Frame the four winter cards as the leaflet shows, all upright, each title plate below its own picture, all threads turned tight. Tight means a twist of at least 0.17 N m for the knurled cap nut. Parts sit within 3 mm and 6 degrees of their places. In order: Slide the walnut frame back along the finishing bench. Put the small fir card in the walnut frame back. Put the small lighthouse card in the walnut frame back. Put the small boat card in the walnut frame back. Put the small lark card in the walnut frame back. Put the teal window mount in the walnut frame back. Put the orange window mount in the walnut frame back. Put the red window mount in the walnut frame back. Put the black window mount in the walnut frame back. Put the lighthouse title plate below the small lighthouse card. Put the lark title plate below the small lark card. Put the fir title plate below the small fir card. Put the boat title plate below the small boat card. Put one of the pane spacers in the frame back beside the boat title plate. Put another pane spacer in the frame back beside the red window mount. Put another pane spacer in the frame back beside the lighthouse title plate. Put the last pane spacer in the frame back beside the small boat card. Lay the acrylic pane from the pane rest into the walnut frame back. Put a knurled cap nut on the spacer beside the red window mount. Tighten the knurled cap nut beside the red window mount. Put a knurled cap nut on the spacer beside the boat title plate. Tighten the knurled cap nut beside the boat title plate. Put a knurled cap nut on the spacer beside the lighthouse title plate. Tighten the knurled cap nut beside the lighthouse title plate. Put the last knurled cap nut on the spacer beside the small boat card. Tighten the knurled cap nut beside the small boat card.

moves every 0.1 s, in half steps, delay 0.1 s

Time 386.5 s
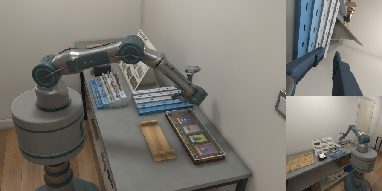C532 R549706617474534590491406533029e487630563

B491563500
B491558500
B493553500
B493548500
B494542500
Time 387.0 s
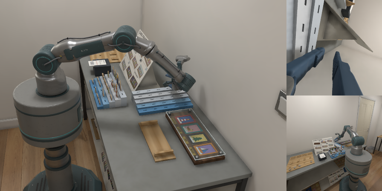C532 R540706647474534590491406533029e478630593

B495535500
B496528500
B497521500
B498513500
B499506500
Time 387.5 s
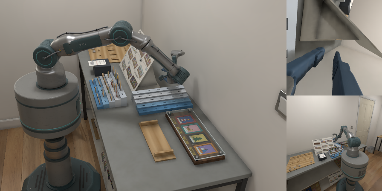C532 R535706663474535590491406533029e473630610

hold
hold
hold
hold
R492480489
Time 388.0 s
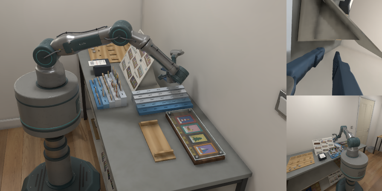C532 R535706665474534590491406533029e473630611

R481460472497498502500
R462442443486492508500
R439440426472486516500
R410444428459480522500
R387454448448478524500
